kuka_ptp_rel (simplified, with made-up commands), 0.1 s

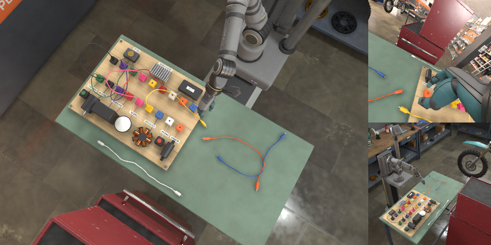R joints 91 26 102 117 -52 38 58, 496 4 175, 6 20 -98, 95 -31 0, 16, tips 13 19 105, 13 60 105, 6 37 62. Torso joints 531. Base. Camera 787 75 1159, -20 -12 -97, -53 85 0

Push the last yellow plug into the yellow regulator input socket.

PTP_REL {A1 -0.88, A2 -0.71, A3 -1.63, A4 0.98, A5 -0.53, A6 -1.73, A7 0.88}
GRIP(16.7)
